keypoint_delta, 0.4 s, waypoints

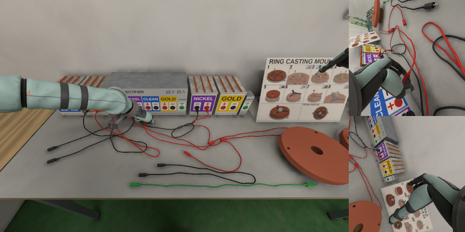R 409 165 287, 27 96 11, -36 0 93, 61, tips 13 -11 103, 13 89 104, 5 37 63. L -133 454 403, -19 88 43, -98 -20 0, 0, tips 14 -32 88, 15 -51 91, 5 -38 51. Base. Head 0 34. Camera 508, 0 72 70, 100 0 0

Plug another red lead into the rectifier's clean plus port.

R500500500498500504501500496t500500500i500500500m500500501 L498502531499505488499505488t502489495i502511494m499500501 B500500500
